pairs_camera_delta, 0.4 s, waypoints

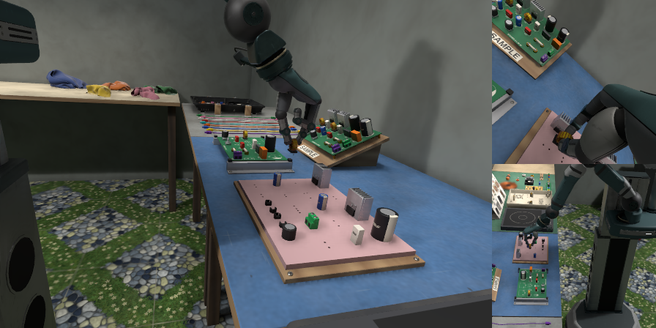R 98 -52 567, -6 93 35, 97 -2 22, 0, tips 15 34 124, 16 56 125, 6 44 63. Base. Camera 1044, 8 -94 -33

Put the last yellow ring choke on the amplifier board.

position x=+0 y=+0 z=+0 rotation rx=+0.1 ry=+0.2 rz=+0.3 grip=-1 thumb thumb_x=+1 thumb_y=+7 thumb_z=-2 index index_x=+2 index_y=-8 index_z=-3 middle middle_x=+0 middle_y=+1 middle_z=-1 | base forward=+3 left=+0 turn_left=+0.0
